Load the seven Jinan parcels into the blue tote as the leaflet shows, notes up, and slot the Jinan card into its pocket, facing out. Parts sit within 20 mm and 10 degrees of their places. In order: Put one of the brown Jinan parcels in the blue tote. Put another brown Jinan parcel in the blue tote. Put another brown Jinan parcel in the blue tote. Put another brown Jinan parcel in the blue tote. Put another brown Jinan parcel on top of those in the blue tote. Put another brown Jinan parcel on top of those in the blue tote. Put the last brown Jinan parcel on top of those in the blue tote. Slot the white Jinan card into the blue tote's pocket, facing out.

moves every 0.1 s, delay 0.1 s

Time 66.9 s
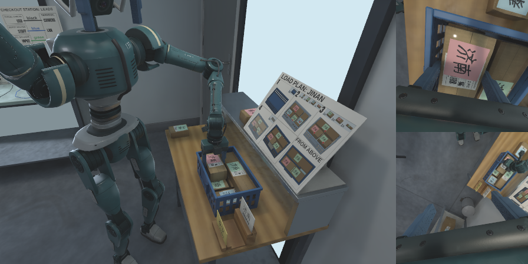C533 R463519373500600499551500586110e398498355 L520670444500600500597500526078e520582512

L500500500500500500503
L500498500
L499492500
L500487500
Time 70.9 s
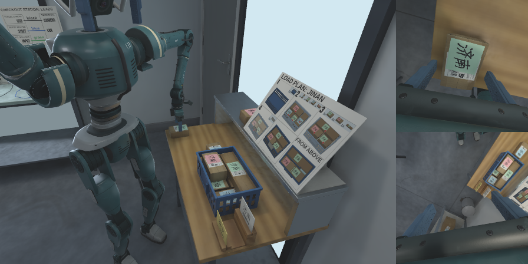C533 R463519373500600499551500586110e398498355 L473683542500600500529500404094e486560571

L500510500
hold
hold
L500500500500500500470
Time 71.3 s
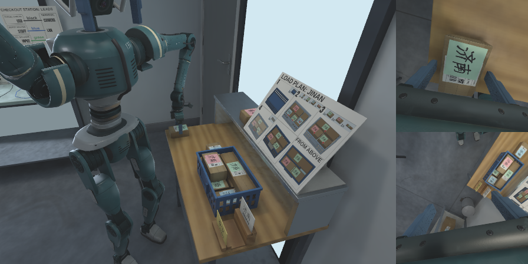C533 R463519373500600499551500586110e398498355 L473686542500600500529500404094e487562570

L500500500
hold
hold
hold
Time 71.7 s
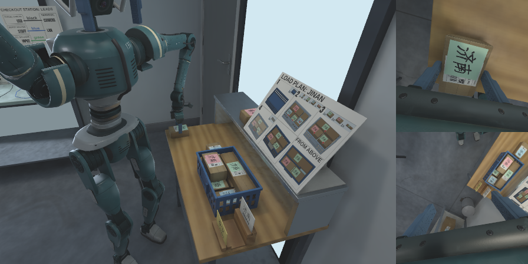C533 R463519373500600499551500586110e398498355 L473686542500600500529500404077e487562570

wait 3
L501487497
L505474492500499500500
L512468479500497500500
L519467467500495500500
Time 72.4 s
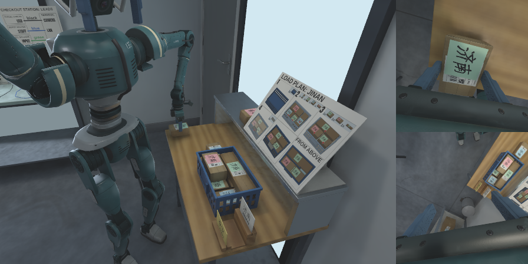C533 R463518373500600499551500586110e398498355 L475678540500600500531500405077e483555573

L523468459500490500500
L524470455500486500500
L524473452500483500500
L525476451499482499500
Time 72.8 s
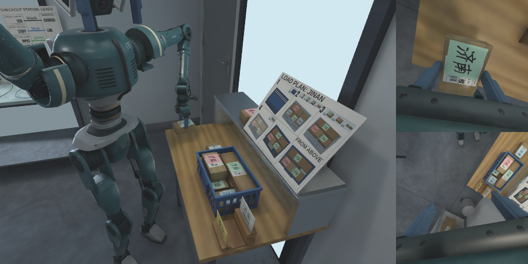C533 R463519373500600499551500586110e398498355 L485664522500600501546501411077e484555572

L525478450499481499500
L525480449500480500500
L525482448500479500500
L524484448500479499500
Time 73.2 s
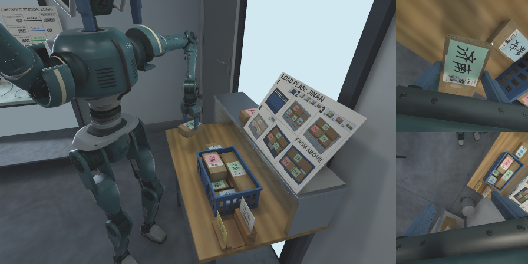C533 R463518373500600499551500586110e398498355 L495655500500600501570501429077e495565564

L523486447500478499500
L523487446499478499500
L523489445499478499500
L523491445500478499500
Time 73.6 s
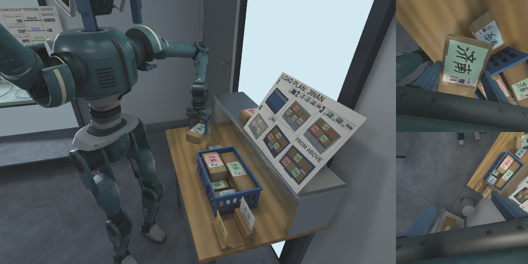C533 R463518373500600499551500586110e398498355 L506649477500600500590500456077e509575546

L522493445500479500500
L521495445499479499500e519512449
L521497444499480499500e516508447
L520498444499481499500
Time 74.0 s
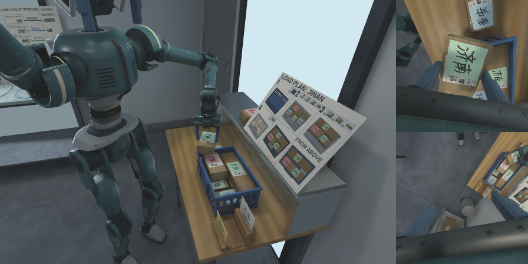C533 R463519373500600499551500586110e398498355 L515647452500600500599500487077e518581524

L520500444499481499500
L519502444500482499500
L517504446500484499500
L516506449499487499500
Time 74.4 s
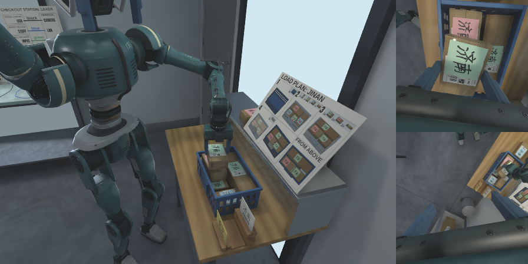C533 R463518373500600499551500586110e398498355 L523647428499600501599501515077e519585499

L513508459499492499500
L510508471499496498500
L506505485
L502501496
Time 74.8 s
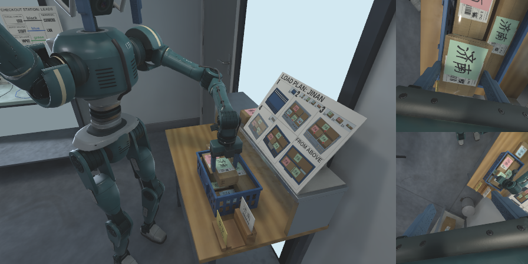C533 R463519373500600499551500586110e398498355 L528651412500600501596500527077e516586485

hold
hold
L500512500
L500525500
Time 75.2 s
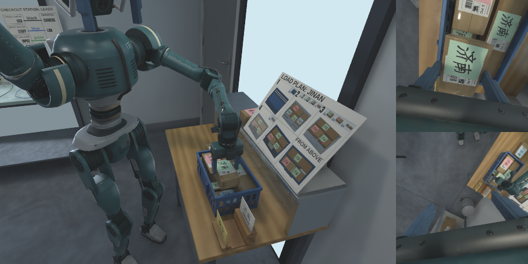C533 R463518373500600499551500586110e398498355 L528651411501600500596499526077e516587485

L500533501
L500533500
L500528500e494509494
L500521500e496505494
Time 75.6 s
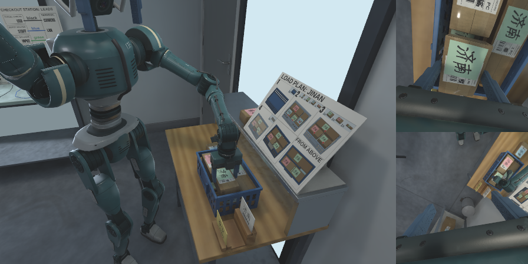C533 R463519373500600499551500586110e398498355 L528665411500600500596500526077e513592482

L500516500
L500513500
L501507501
hold
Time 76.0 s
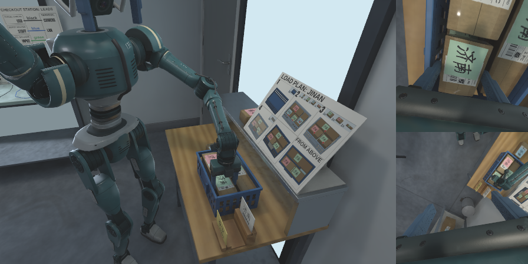C533 R463518373500600499551500586110e398498355 L528672411500600500596500526077e511594481

hold
L500500500500500500500
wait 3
L500500500500500500514
L500500500500500500504
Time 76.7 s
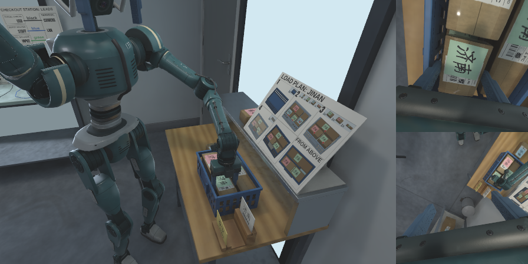C533 R463519373500600499551500586110e398498355 L528672411500600500596500526078e511594481

hold
L501496500
L500492500
L500493501
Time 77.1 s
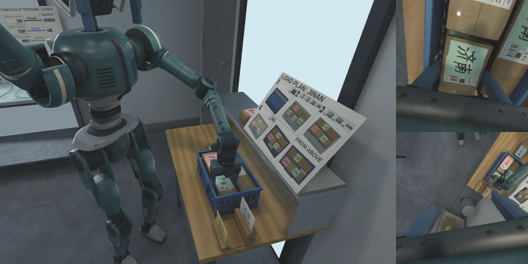C533 R463519373500600499551500586110e398498355 L528671411500600500596500526081e512593481

L500497501
hold
hold
L500488499
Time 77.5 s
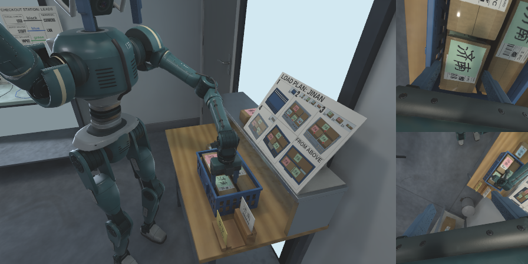C533 R463519373500600499551500586110e398498355 L528669412500600500596500526081e512593482

L499474499
L500463500
L500459500
L500463500
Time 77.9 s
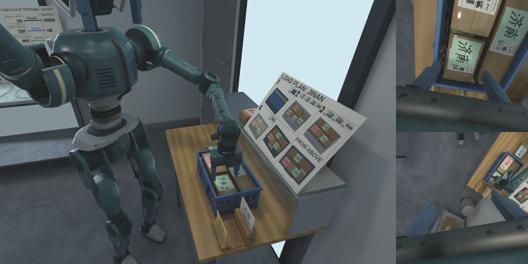C533 R463519373500600499551500586110e398498355 L528655411500600500597500526081e516588485

L500471500
L499485500
hold
L500500500
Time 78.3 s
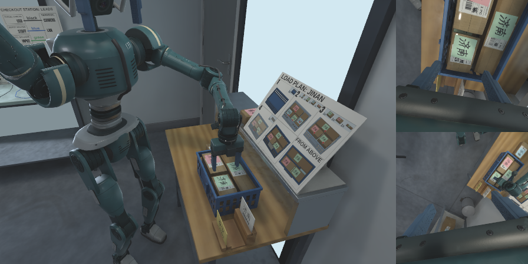C533 R463519373500600499551500586110e398498355 L528647411500600500597500526081e517585485

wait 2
B505496500
B512488501
B520480502
B527475502
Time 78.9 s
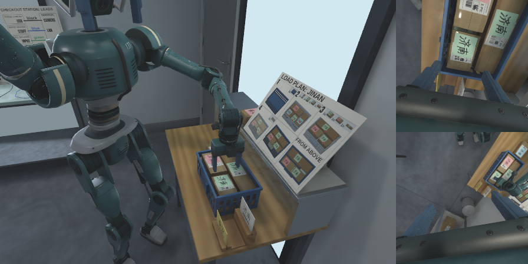C533 R465518369501600499551501586110e400498349 L529647407500600500596500526081e519585479

B532471502
B533469502
B531471502
B526475502
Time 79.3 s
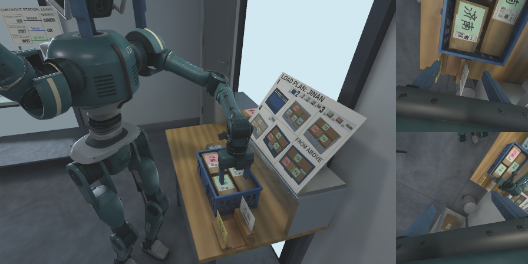C533 R471519350500600499551500586110e406498330 L535647390500600500596500527081e524585462

B520481502
B513488501
hold
hold
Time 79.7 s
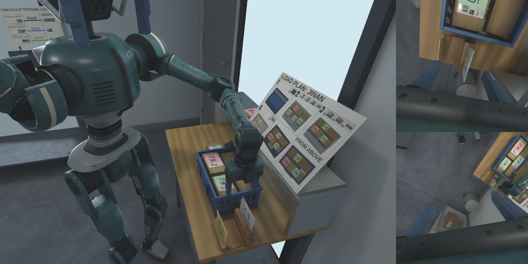C533 R474519340500600500550500586110e409498322 L538647380500600500596500527081e526585454

hold
hold
hold
hold
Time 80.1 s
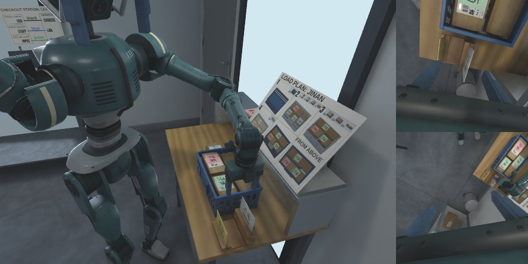C533 R474518341500600499550500586110e409498322 L538647380500600500596500527081e526585454

hold
L501500500500500500460
L507503497500500500460
L514506493500500500460
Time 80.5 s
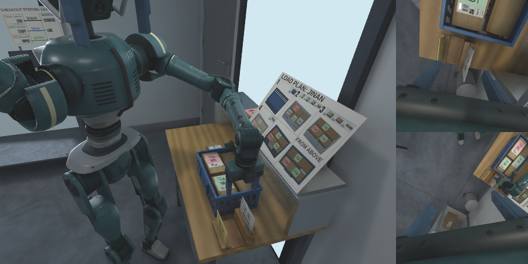C533 R474518341500600499550500586110e409498322 L539647380500600500596500527072e526585453

L517508492500501500460
L515507494500501500468
L509504496
hold
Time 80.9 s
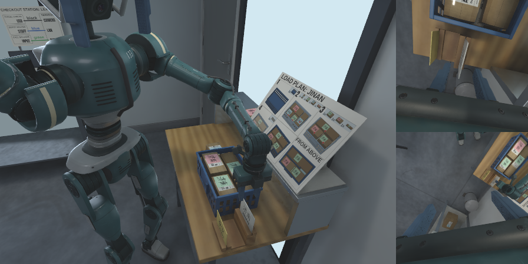C533 R474519341500600499550500586110e409498322 L545650377499600500596501527036e524585448

hold
hold
L500511500500500499492
L499521500500500499490
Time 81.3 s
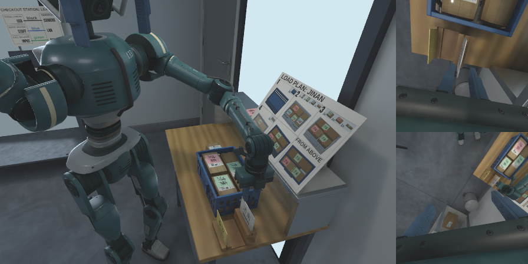C533 R474518341500600499550500586110e409498322 L546651377500600500596500526022e524585448

L499524500
L500522500
L500521500
L500518500
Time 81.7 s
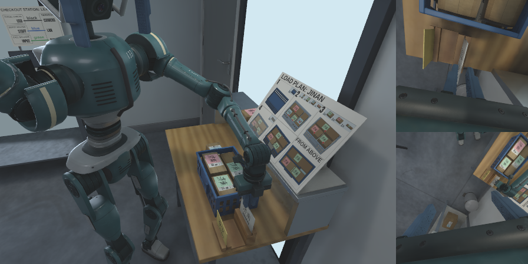C533 R474519341500600499550500586110e409498322 L545661377500600500596500527016e521590446

L500510500
L499503500500501500500
L500500500
hold
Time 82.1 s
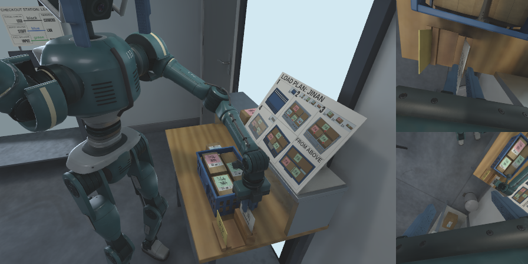C533 R474519341500600499550500586110e409498322 L545665377500600500597500526016e521591445

hold
L500500500500500500484
hold
hold
hold
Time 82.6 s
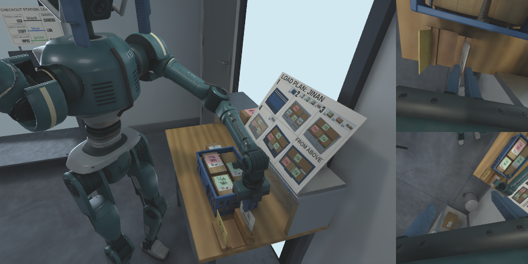C533 R474519341500600499550500586110e409498322 L545665377500600500597500526003e521591445

hold
hold
L501486500
L499471501
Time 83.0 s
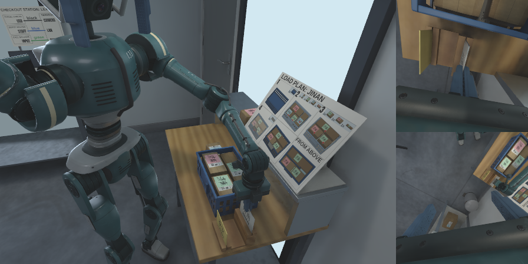C533 R474519341500600499550500586110e409498322 L545663377500600500597500526001e521590446

L494459505500500500500e514483516
L486455512e515483524
L475461524e514488535
L466472536e511494543
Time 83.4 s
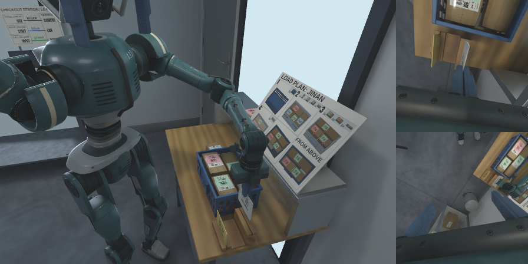C533 R474519341500600499550500586110e409498322 L539645382501600500597499526001e527584457

L462484544
L460492547500499501500
L460500548
L461505548
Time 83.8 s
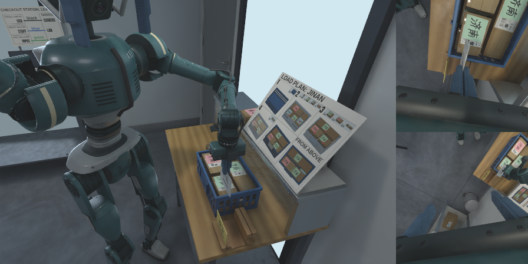C533 R474519341500600499550500586110e409498322 L523640402501600499596499527001e528585478

L463510547
L465513544
L472512536
L480510527501500501500
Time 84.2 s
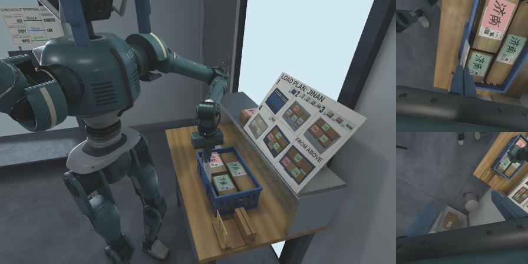C533 R474518341500600499550500586110e409498322 L508644421501600499596499527001e524586494

L489506514
L496502505
hold
L500500500
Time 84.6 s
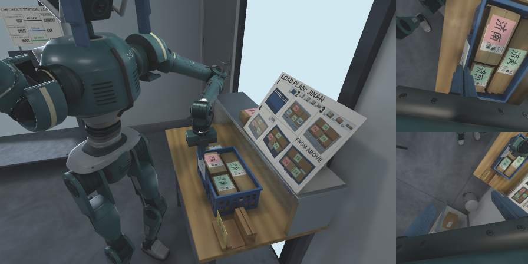C533 R474519341500600499550500586110e409498322 L506646424500600500596500527001e523587497

hold
L502502500
L504503501
L505503502
L504503501e501496502
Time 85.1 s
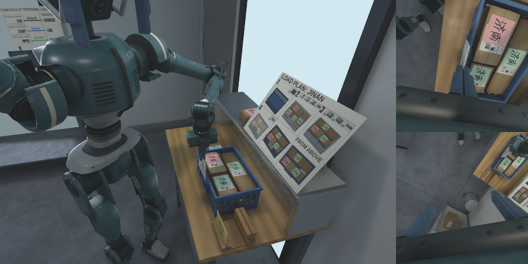C533 R474519341500600499550500586110e409498322 L507647425500600500596500527001e523587498

L504504501
L503504501
L502505501
L501505500
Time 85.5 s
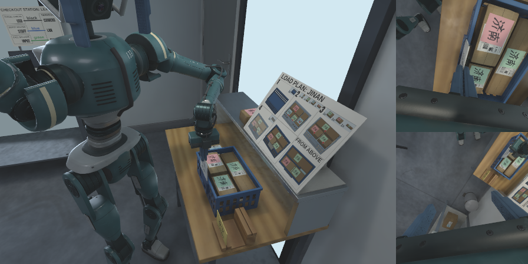C533 R474519341500600499550500586110e409498322 L508649425500600500596500527001e523586498

L501505500
L501505500
L500500500
hold
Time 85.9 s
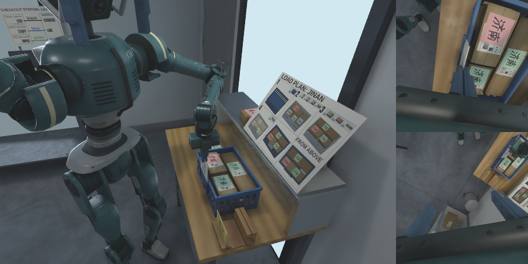C533 R474519341501600499550500586110e409498322 L508649425500600500596500527001e522586498

hold
hold
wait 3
L500502501500500501500
L500504501
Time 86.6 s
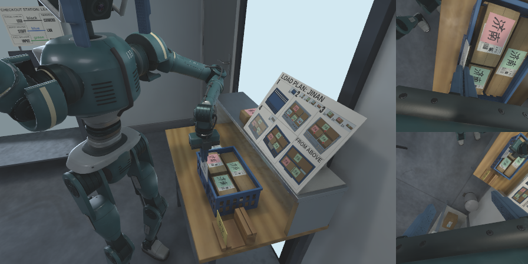C533 R474519341500600499550500586110e409498322 L508649425500600500596500527001e522586499

L500506501
L500500500
hold
hold
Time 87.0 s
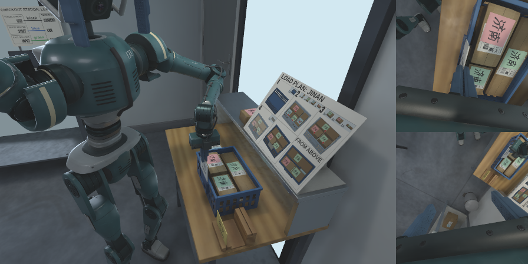C533 R474519341500600499550500586110e409498322 L508649425500600500596500527001e522586499

hold
hold
hold
hold
L499500500
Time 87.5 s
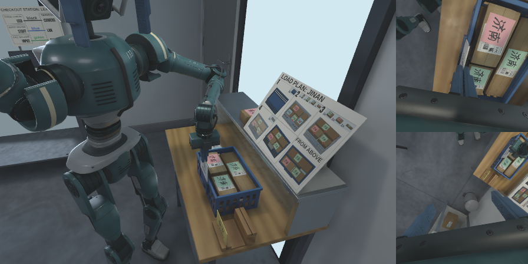C533 R474518341500600499550500586110e409498322 L508649425500600500596500527001e522586499

hold
L499502500
L500504500
L500505500
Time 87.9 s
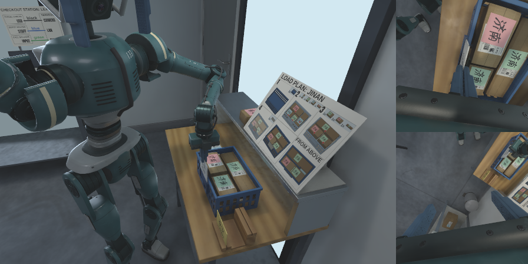C533 R474519341500600499550500586110e409498322 L508650425500600500596500527001e522587499

L500505500
L500505500
L500505500
L500504500
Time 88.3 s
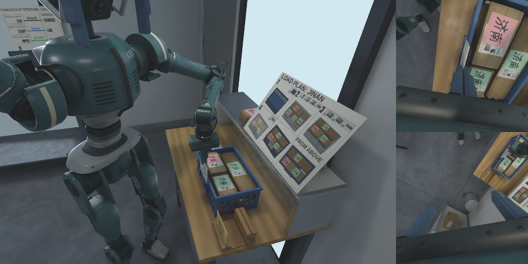C533 R474519341500600499550500586110e409498322 L508652425499600500596500527001e522587498

L500503500
hold
hold
hold
L500507500
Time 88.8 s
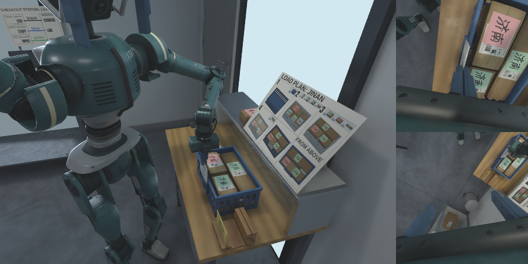C533 R474519341500600499550500586110e409498322 L508653425500600500596500527001e522588498

L500513500
L500515501
L500515501
L500515500
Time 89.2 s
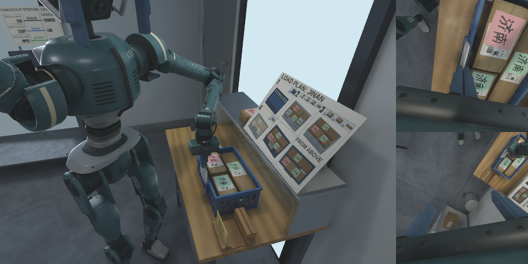C533 R474519341500600499550500586110e409498322 L508659425499600500596501527001e521590498

L500514500
L500508500
L500502500
hold
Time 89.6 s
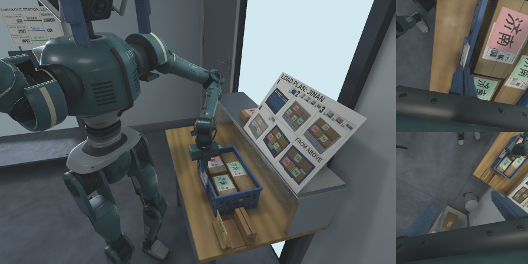C533 R474519341500600499550500586110e409498322 L508663425499600500596501527001e520592498

hold
L500500500500500500514
L500500500500500500513
hold
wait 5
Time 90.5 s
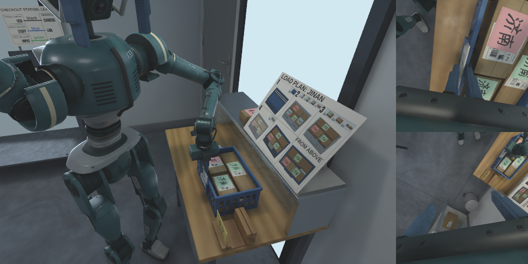C533 R474519341500600499550500586110e409498322 L508663425499600500596501527014e520592498

L500493500500500500519
L499479500
L496466498500500499540
L490458496500500499540
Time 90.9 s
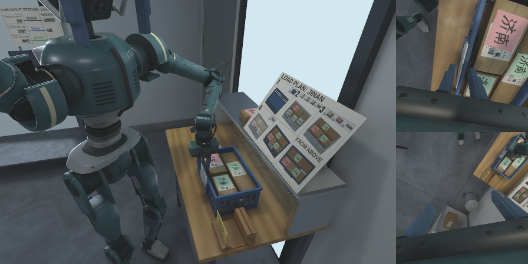C533 R474519341500600499550500586110e409498322 L507655425500600500596500527035e521589498

L487458496500500500540
L487465497501500500540e508489492
L490478498501500500540
L495491499500500501540
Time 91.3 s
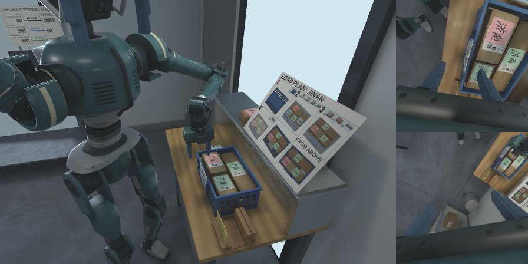C533 R474518341500600499550500586110e409498322 L502640424501600500596499527071e524585495

L499499499500500501539
hold
hold
L500500500
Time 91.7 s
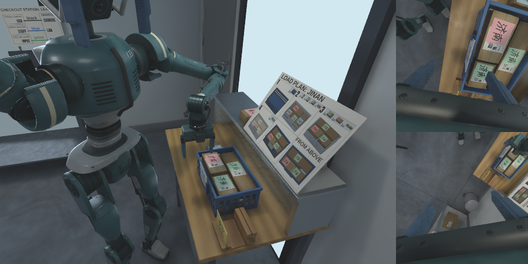C533 R474519341500600499550500586110e409498322 L502640423500600500596500527107e524585495

hold
hold
hold
hold
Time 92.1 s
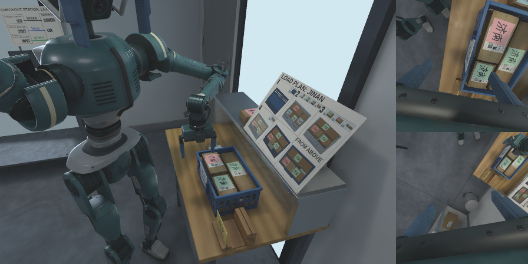C533 R474519341500600499550500586110e409498322 L502640423500600500596500527110e524585495

hold
hold
hold
hold
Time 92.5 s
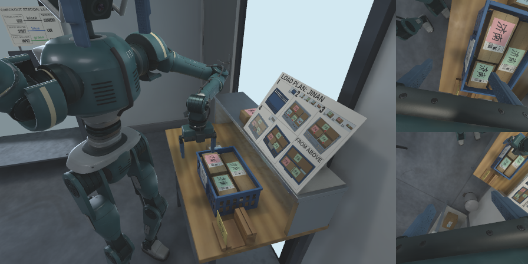C533 R474519341500600499550500586110e409498322 L502640423500600500596500527110e524585495

done
